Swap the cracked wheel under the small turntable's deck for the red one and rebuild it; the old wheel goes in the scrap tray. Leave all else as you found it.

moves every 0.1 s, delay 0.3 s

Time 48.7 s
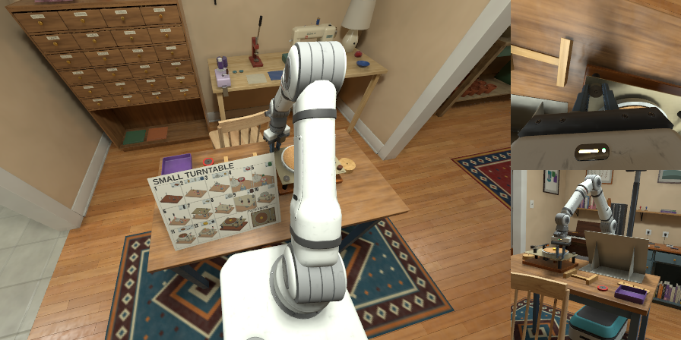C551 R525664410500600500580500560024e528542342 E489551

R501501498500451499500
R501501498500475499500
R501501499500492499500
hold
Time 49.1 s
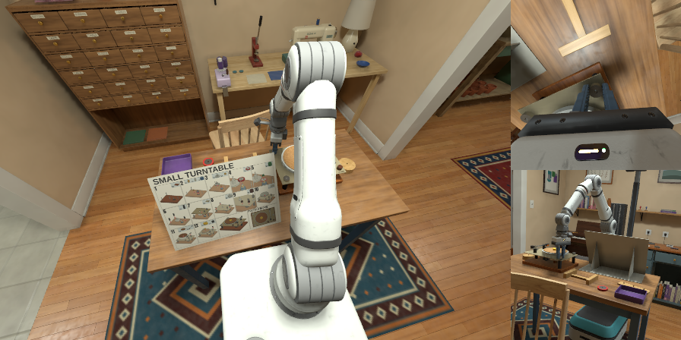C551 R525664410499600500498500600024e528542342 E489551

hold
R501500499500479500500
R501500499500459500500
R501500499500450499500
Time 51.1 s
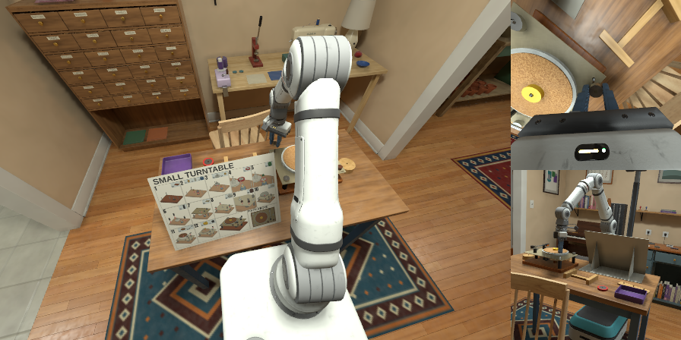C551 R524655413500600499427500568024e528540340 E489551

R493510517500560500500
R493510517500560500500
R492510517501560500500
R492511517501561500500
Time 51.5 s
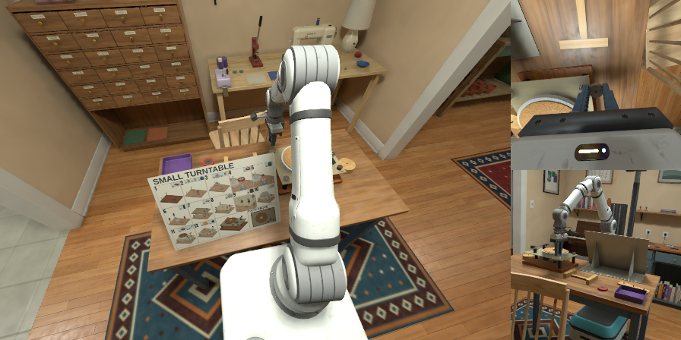C551 R522659420500600499502501600024e526545345 E489551

R493512517500560500500
R494518516500559501500
R494526516500555501500
R495537511500538500500
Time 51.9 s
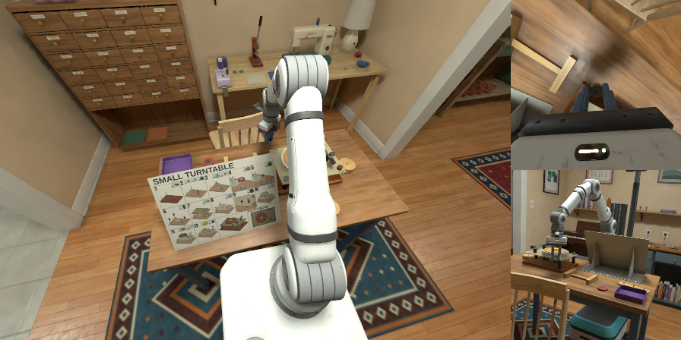C551 R519663427500600500578500563024e524552351 E489551

R497543505500520500500
R499539501501508500500
R500529500
R500520500
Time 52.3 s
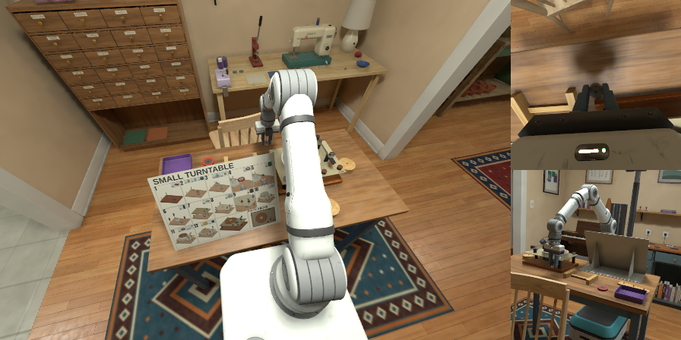C551 R517675431500600499599500513024e523560356 E489551

R500513500
R501507500
hold
hold
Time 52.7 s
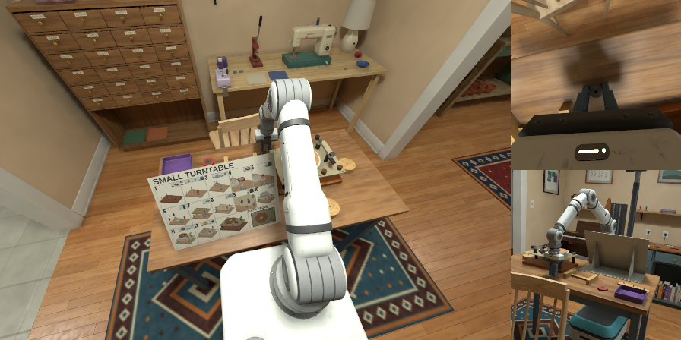C551 R517686432500600500600500509024e523568361 E489551

R501503499499500500512
hold
hold
R500501500
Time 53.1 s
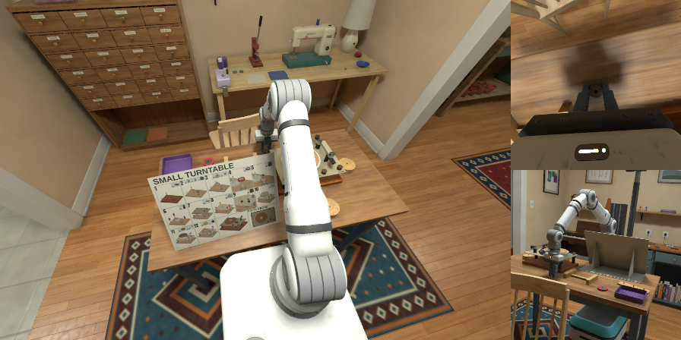C551 R517686432500600500600500509024e523568361 E489551

hold
hold
R500495500
R500486500
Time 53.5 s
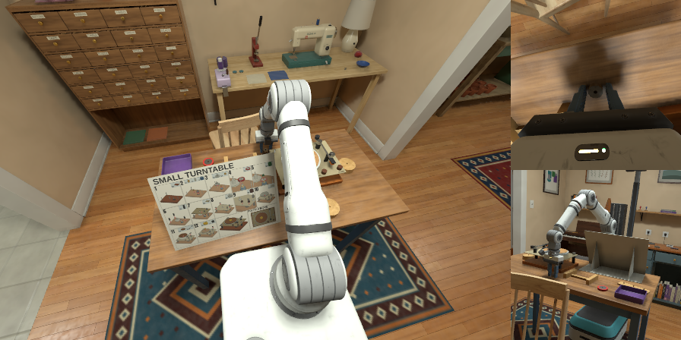C551 R517687432500600499600500509036e523568361 E489551

R501474498500501500500
R502463495
R504455489500503500500
R506452479500506500500
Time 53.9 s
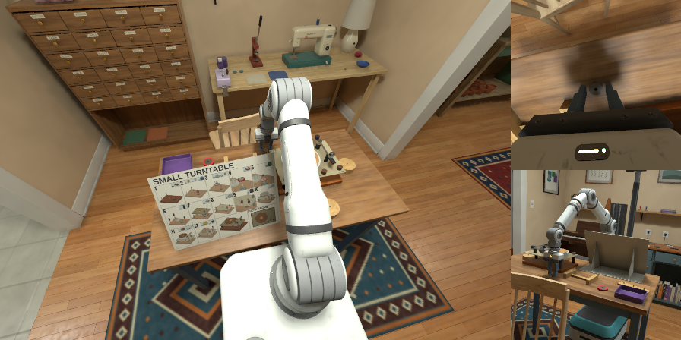C551 R517681431500600499600500509036e523564359 E489551

R509455468500509500500
R513463458500512500500
R515472451500514500500
R516479447499515500500
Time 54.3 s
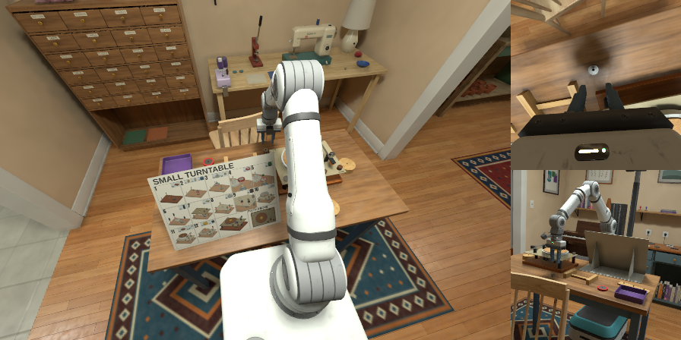C551 R519662423500600500600500501036e525549348 E489551

R516483444499515500500
R517485444499515500500
R516485445499515500500
R516485445499516500500
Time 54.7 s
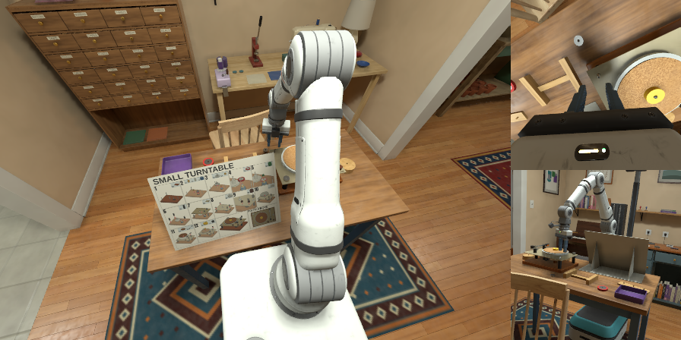C551 R525651402500600500598500480036e528533331 E489551

R515487450499514500500
R513489457499512499500
R510495467499509499500
R507502476500507500500
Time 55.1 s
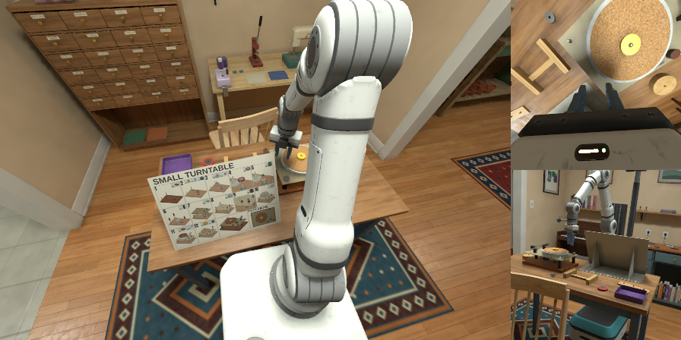C551 R531645382499600500592501461036e530524317 E489551

R505511485500505500500
R502521493
R500525499499500500500
R500523501
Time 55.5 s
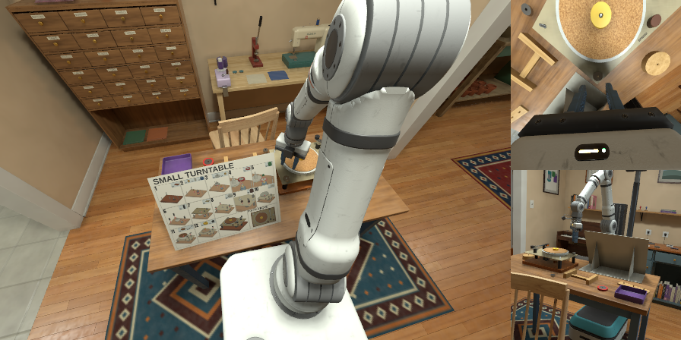C551 R534644369500600500586500450036e532519304 E489551

R501515500
R500507499
hold
hold
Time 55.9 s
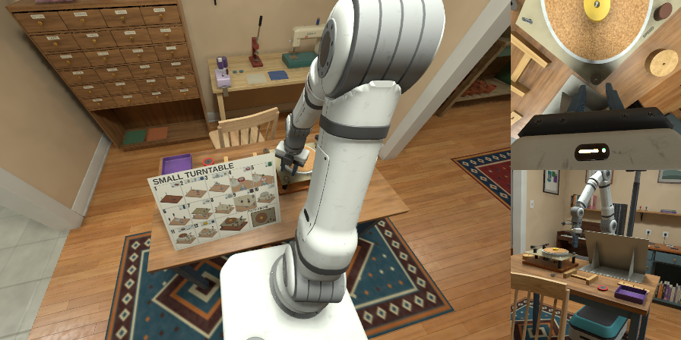C551 R535652368500600499586500450036e532521310 E489551

hold
R500508500
R500516501
R501522501
R501523501
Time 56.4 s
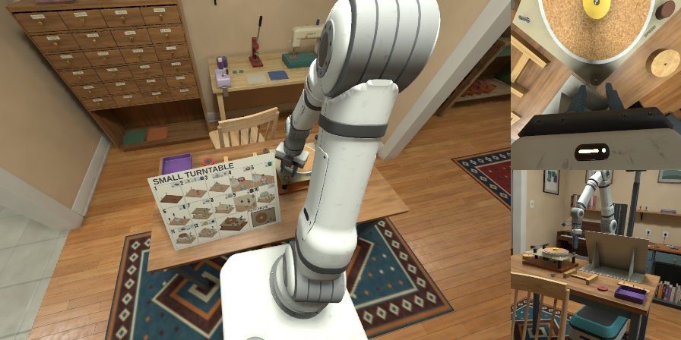C551 R535654368500600500586500450036e532522312 E489551

R500520500
R500515500
R500508500
hold
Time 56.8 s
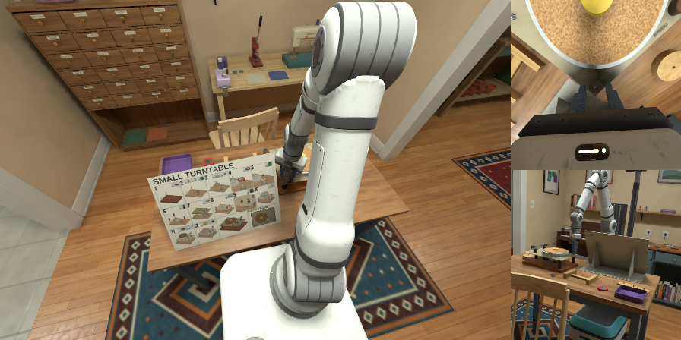C551 R535663368500600499586500450036e533525319 E489551

hold
R500501500500500500481
R500501500
hold
hold
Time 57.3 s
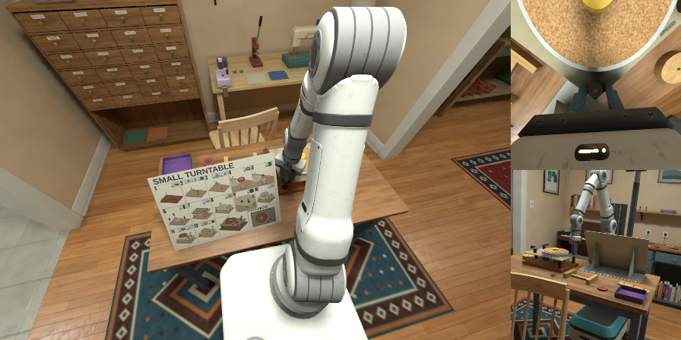C551 R535664368500600499586500450036e533526321 E489551

R500500500500496500500
R500500500500477500500
R500500500500455500500
R500500500500443500500
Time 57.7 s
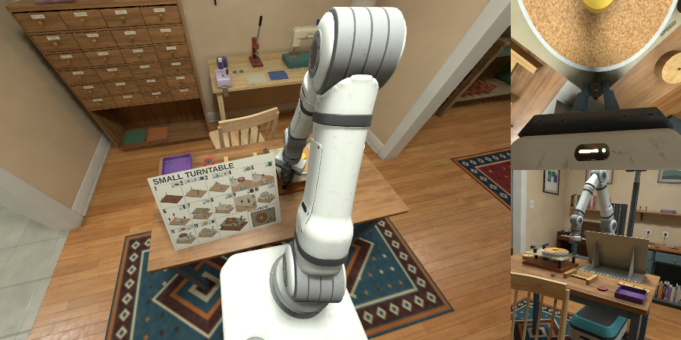C551 R535664368500600499587500450026e533526321 E489551

R500500500500440500500
R500500500500440500500
R501500500500440500500
R501500500500441500500
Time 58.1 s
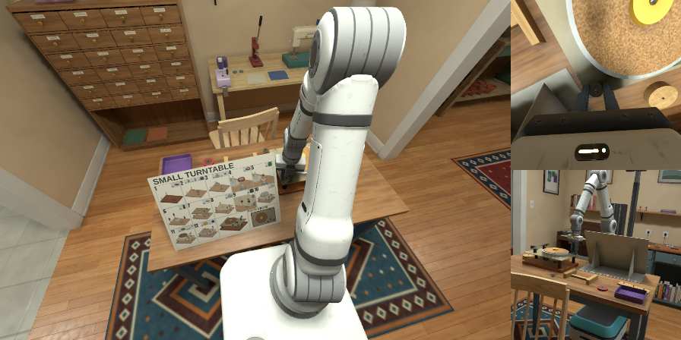C551 R535664368500600499599500511026e533526321 E489551

R501500500500441500500
R501500500500440500500
R501500500500440500500
R501500500500441500500
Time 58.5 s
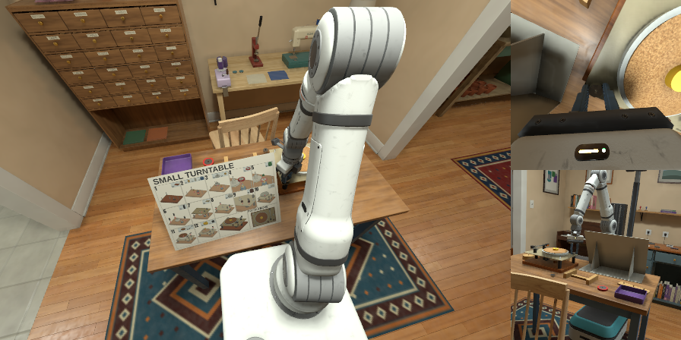C551 R535664368500600499565501576026e533526321 E489551

R501500500500441500500
R501500500500440500500
R501500500500440500500
R501500501500440500500
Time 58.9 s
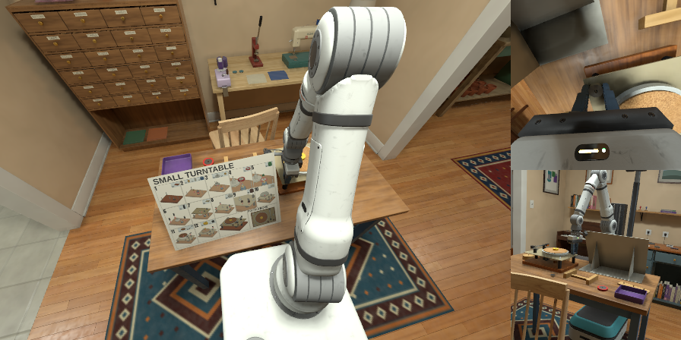C551 R535664368500600499474501597026e533526321 E489551

R501500501500445500500
R501500501500465500500
R501501501500486500500
hold
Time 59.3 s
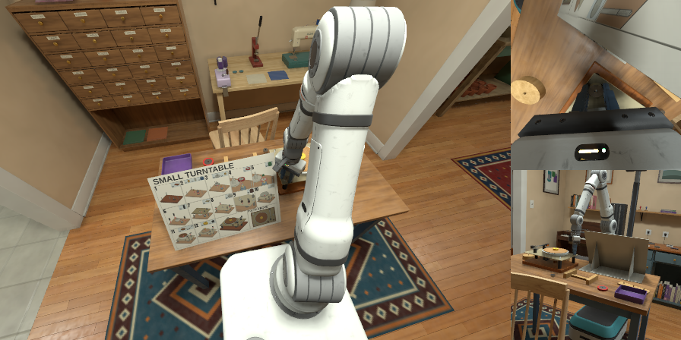C551 R535664368500600499410500543026e533526321 E489551

hold
R501501501500501500510
R501501501500501500509
hold
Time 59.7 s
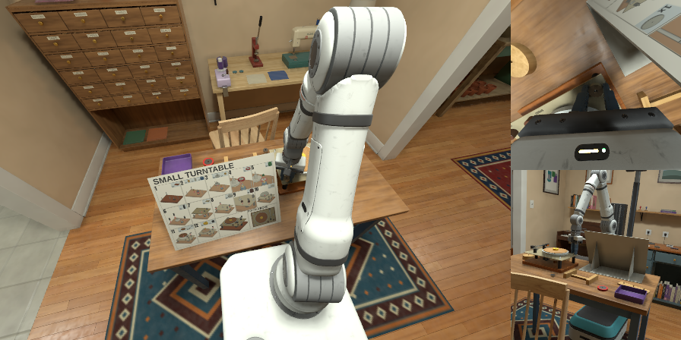C551 R535664368500600499403500523026e533526321 E489551

R500501500
R500501499500504500500
R500501500500525500500
R500501500500548500500
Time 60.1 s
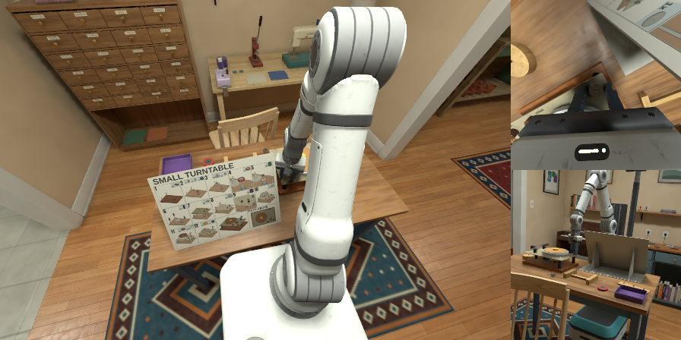C551 R535664368500600499403500523035e533526321 E489551

R500501500500560500500
R500501500500561500500
R500501500500562500500
R500501500500562500500
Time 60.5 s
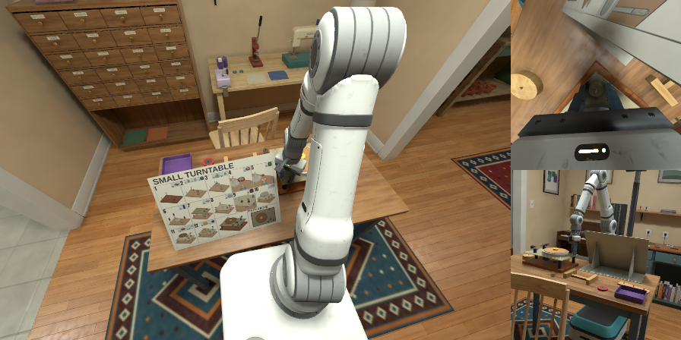C551 R535664368500600499430500572035e533526321 E489551

R500501499500562500500
R500501499500562500500
R500501500500562500500
R500501500500562500500
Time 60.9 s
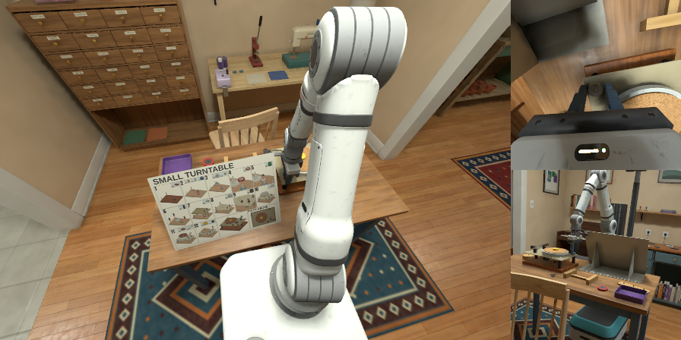C551 R535664368500600500501500600035e533526321 E489551

R500501500500562500500
R500501500500562500500
R500501500500562500500
R500501500500558501482
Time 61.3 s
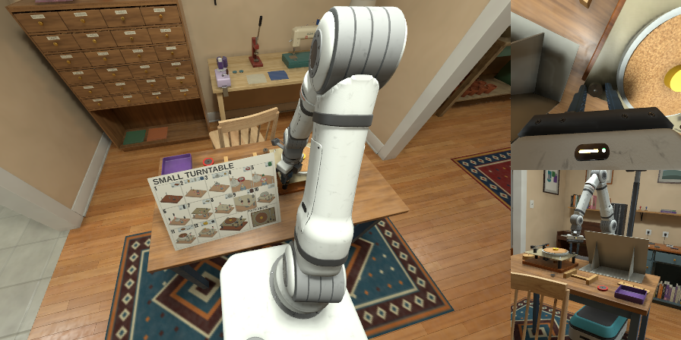C551 R535664368500600500579500562035e533526321 E489551

R500501500500538501500
hold
hold
R500501500500496500500
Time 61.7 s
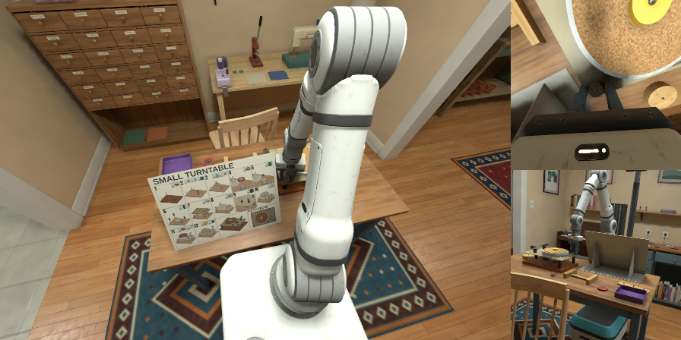C551 R535664368500600500598500479026e533526321 E489551

R500501500500475500500
R500501500500452500500
R500501500500440499500
R501501500500438499500
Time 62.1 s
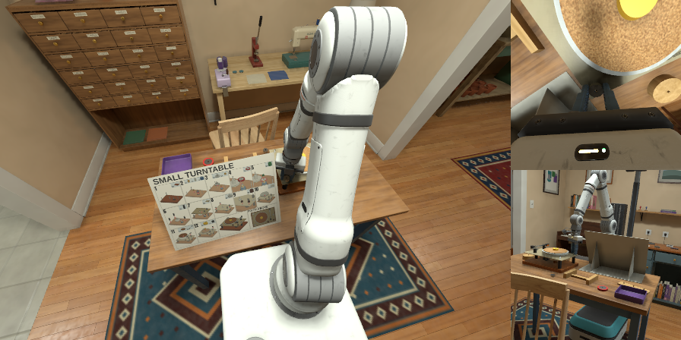C551 R535664368500600500600500490026e533526321 E489551

R501501500500438499500
R501501500500438499500
R501501500500438499500
R501501500500438499500
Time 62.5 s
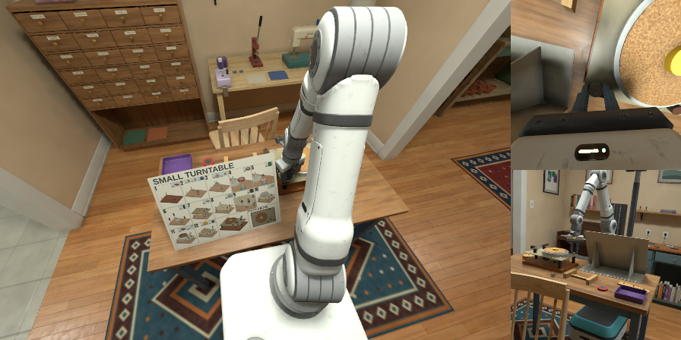C551 R535664368500600500571501570026e533526321 E489551

R501501500501437500500
R501501500501437500500
R501501500501438500500
R501501500501438499500
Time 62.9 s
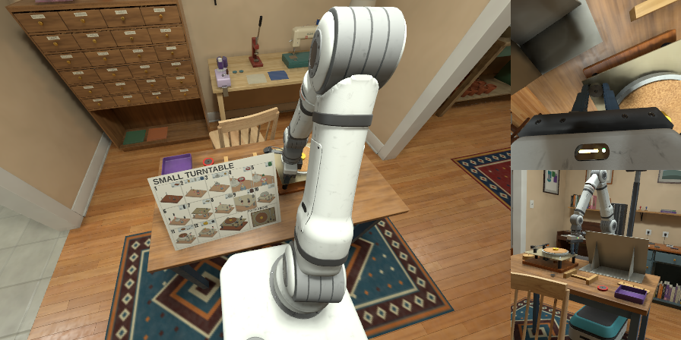C551 R535664368500600499489501599026e533526321 E489551

R501501501501438499500
R501501501500442500500
R501501501500462500500
hold
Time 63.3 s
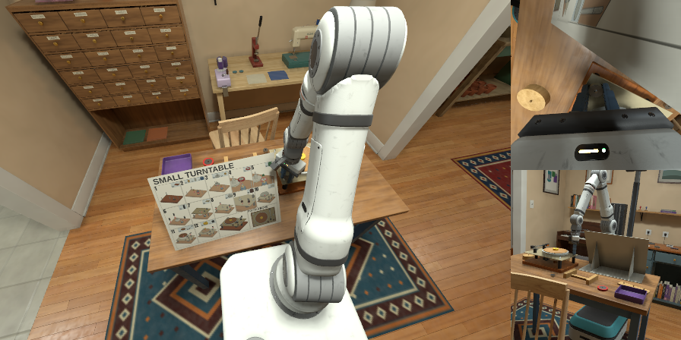C551 R535664368500600500416500554026e533526321 E489551

hold
hold
R501501501501500500510
R501501501501500500509
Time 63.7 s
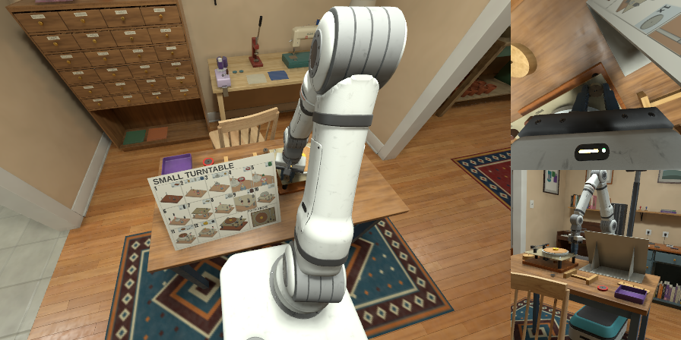C551 R535664368500600499403500523026e533526321 E489551

hold
R500501500
hold
hold
R500501500500514500500
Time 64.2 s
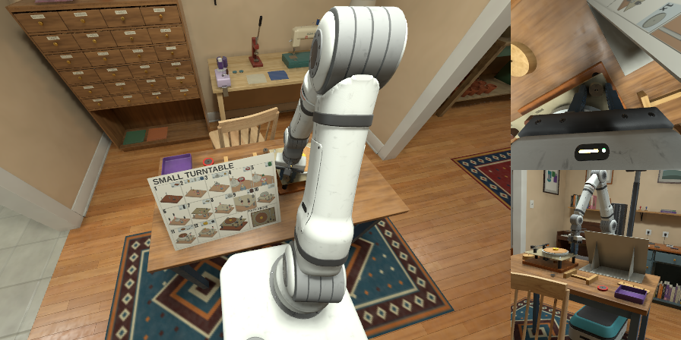C551 R535664368500600500403500523035e533526321 E489551

R500501500500538500500
R500501500500555500500
R500501500500561500500
R500501500500562500500
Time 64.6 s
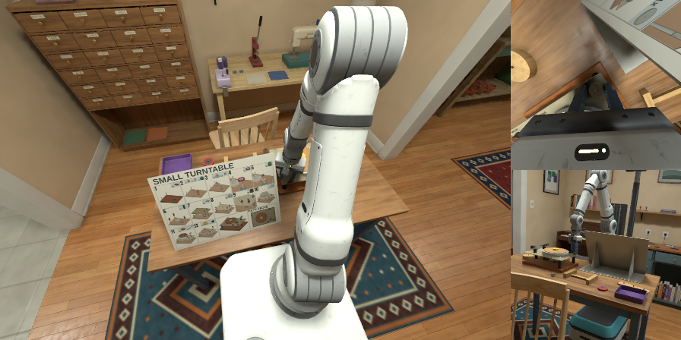C551 R535664368500600500411500545035e533526321 E489551

R500501500500562500500
R500501500500562501500
R500501500500562501500
R500501500500562500500
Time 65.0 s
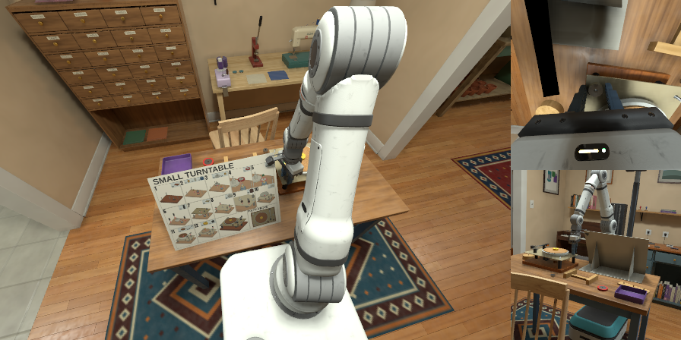C551 R535664368500600500479500598035e532526321 E489551

R500501500500562500500
R500501500500562500500
R500501499500562501500
R500501500500562501500
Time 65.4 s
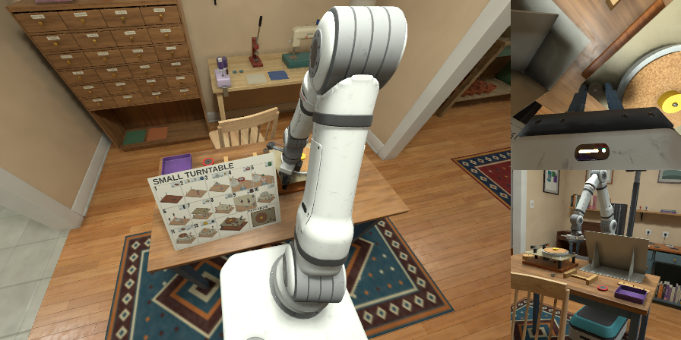C551 R535664368500600500563500578035e533526321 E489551

R500501500500562500500
R500501500499549500482
R500501500500525500500
R501501500500507500500
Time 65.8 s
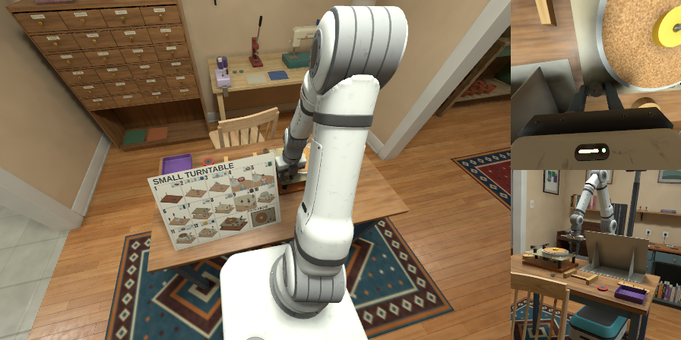C551 R535664368500600500600500499035e532526321 E489551

hold
hold
hold
R500501499500486500500
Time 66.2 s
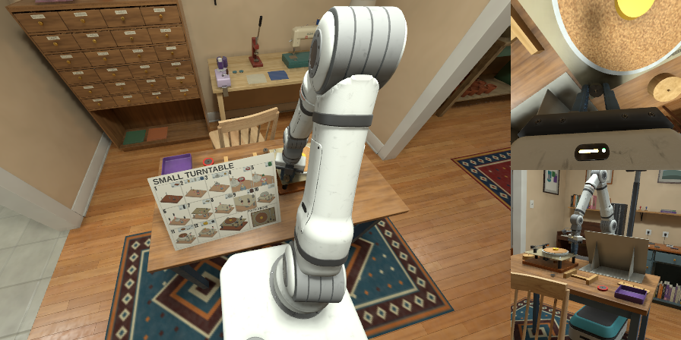C551 R535664368500600500597500477026e533526321 E489551

R500501499500463500500
R500501499500445500500
R500501499500438500500
R501501499500437500500
R501501500500438500500
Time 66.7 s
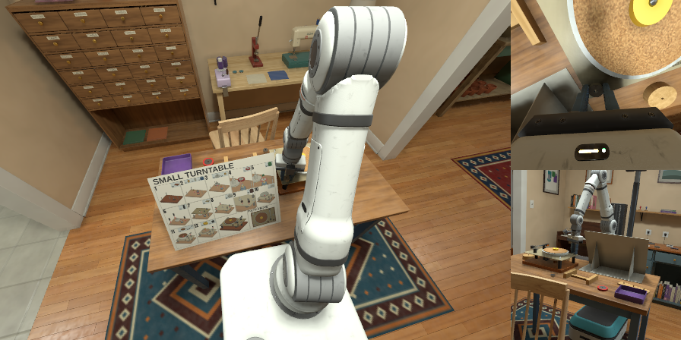C551 R535664368500600500599500510026e533526320 E489551

R501501500500438500500
R501501500500438500500
R501501500500437499500
R501501500500437499500
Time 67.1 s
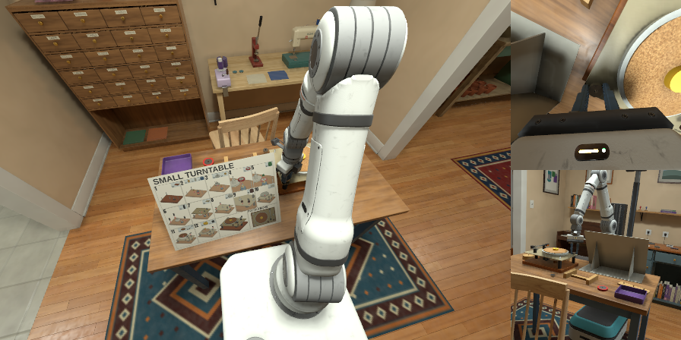C551 R535664368500600500554500584026e533526321 E489551

R501501500500438500500
R501501500500438500500
R501501501500438500500
R501501501500438500500
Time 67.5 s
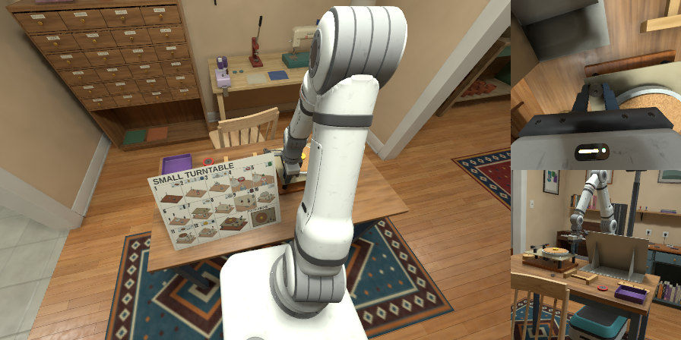C551 R535664368500600500478500598026e533526321 E489551

R501501501501451500500
R501501501501475500500
hold
hold
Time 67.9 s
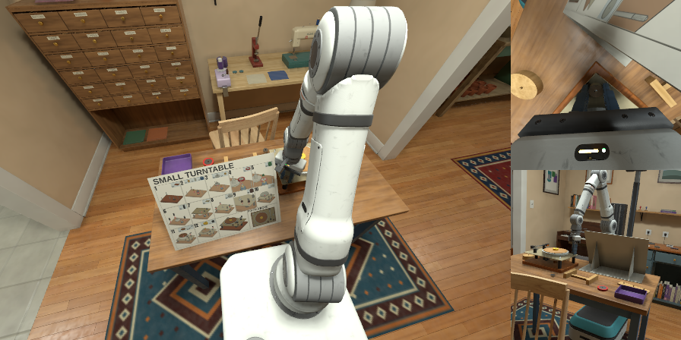C551 R535664368500600499406500535026e533526321 E489551

R501501501500500500510
R501501501501500500509
hold
hold
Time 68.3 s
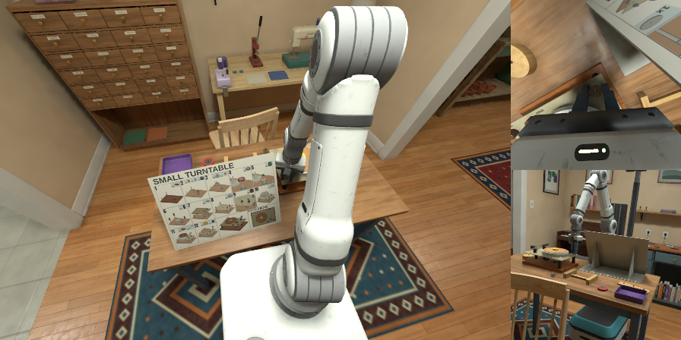C551 R535664368500600499403500523026e533526321 E489551

R499501500500504500500
R500501500499525500500
R500501500499548500500
R500501500500560500500
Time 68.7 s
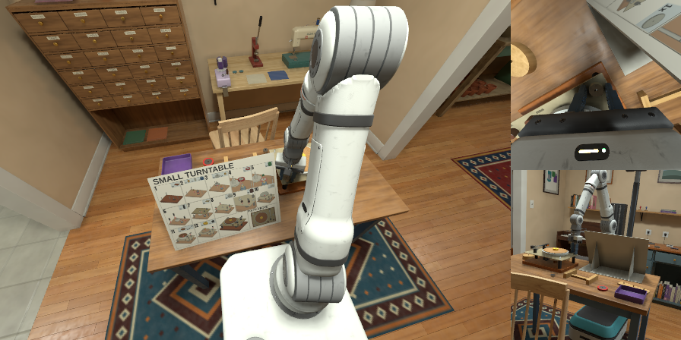C551 R535664368500600500403500523035e533526320 E489551

R500501500500562500500
R500501500500562500500
R500501500500562500500
R500501500500562500500
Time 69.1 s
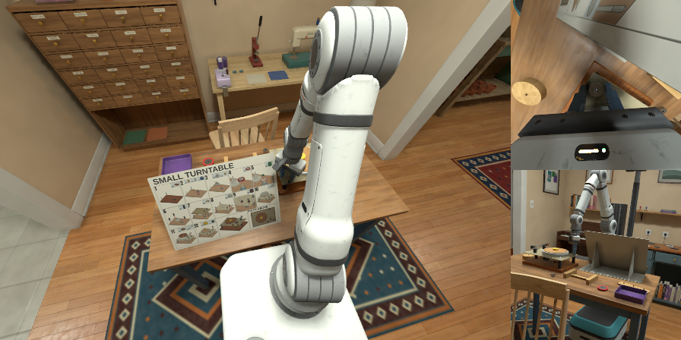C551 R535664368500600500439500579035e533526320 E489551

R500501500500562500500
R500501500500562500500
R500501500500562500500
R500501499500562500500
